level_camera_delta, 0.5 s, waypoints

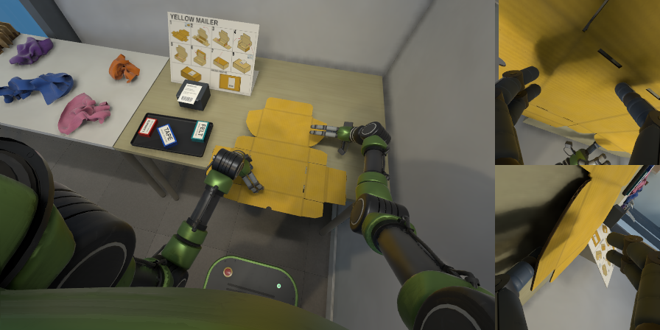R 296 760 590, -81 39 44, -57 -69 -44, 69, tips 0 -44 145, 12 42 146, -12 42 146. L 26 777 378, 45 89 -3, -28 17 95, 90, tips 0 55 145, 12 -53 146, -12 -52 147. Base. Camera 806, 0 87 49, 100 0 0

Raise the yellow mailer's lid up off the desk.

R500493500499496501499t500501500i500500500m500500500 L517509506505458481497t500497500i500500500m500500500 B500500500
